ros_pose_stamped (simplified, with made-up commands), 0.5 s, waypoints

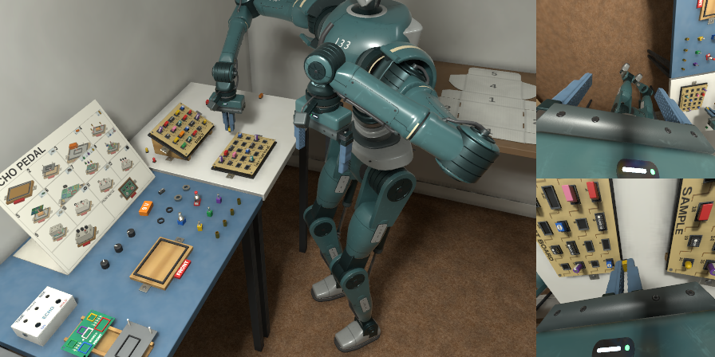R 363 -279 909, 1 -1 -100, 84 -54 1, 8. L 292 338 1209, 0 0 -100, 43 -90 0, 110. Base. Camera 618 1064 1817, -21 -73 -65, -95 31 -4
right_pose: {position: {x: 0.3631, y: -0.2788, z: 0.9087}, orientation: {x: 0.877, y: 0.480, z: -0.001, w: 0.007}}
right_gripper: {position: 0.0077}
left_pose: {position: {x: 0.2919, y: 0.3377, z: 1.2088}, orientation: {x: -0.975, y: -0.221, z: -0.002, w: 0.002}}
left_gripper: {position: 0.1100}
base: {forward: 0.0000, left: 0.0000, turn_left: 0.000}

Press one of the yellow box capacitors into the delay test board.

right_pose: {position: {x: 0.3596, y: -0.2377, z: 0.9067}, orientation: {x: 0.904, y: 0.428, z: 0.002, w: 0.005}}
right_gripper: {position: 0.0000}
left_pose: {position: {x: 0.2925, y: 0.3372, z: 1.2091}, orientation: {x: -0.975, y: -0.220, z: 0.000, w: 0.003}}
base: {forward: 0.0000, left: -0.0001, turn_left: 0.000}
